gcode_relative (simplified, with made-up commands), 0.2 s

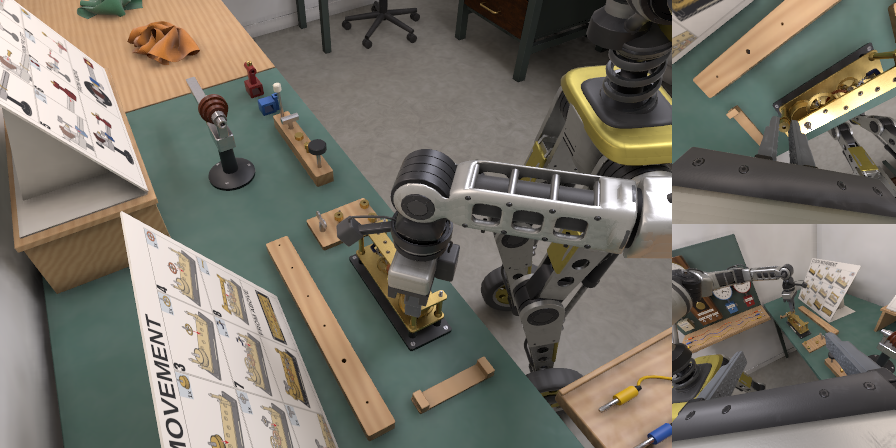R 411 -125 1196, -6 93 -35, 100 7 1, 110. L 420 414 944, 0 1 -100, -38 -93 0, 15. Base. Camera 505 815 1536, 2 -68 -73, -100 4 -6

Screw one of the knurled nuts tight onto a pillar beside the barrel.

T2 G91 G1 X0.0 Y0.0 Z0.0 A0.0 B0.1 C-24.2 S0.0
